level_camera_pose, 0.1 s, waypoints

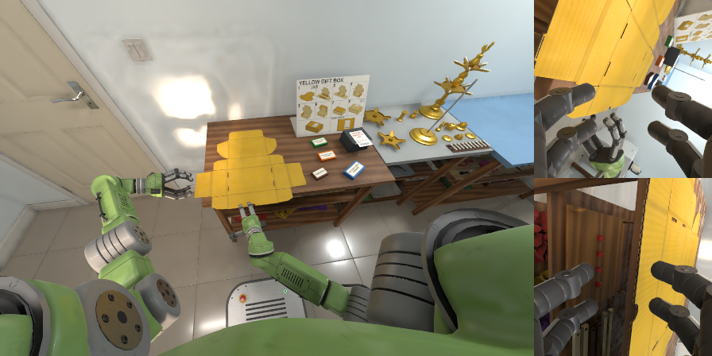R -89 734 327, -29 54 79, -18 -84 51, 48, tips 18 -32 147, 18 32 147, -18 32 146, -18 -32 146. L -332 632 411, 84 43 33, 27 -86 43, 48, tips 18 32 147, 18 -32 147, -18 -32 147, -18 32 147. Base. Head -8 55. Camera 1518, 0 82 57, 100 0 0
R478683332471554579482416551048t500500500i500500500m500500500r500500500 L417658353584543533527414543048t500500500i500500500m500500500r500500500 B500500500 E500500

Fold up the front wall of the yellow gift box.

R478683333471555579482416552039t500505500i500495500m500495500r500505500 L417658353584544533528414543047 E499500
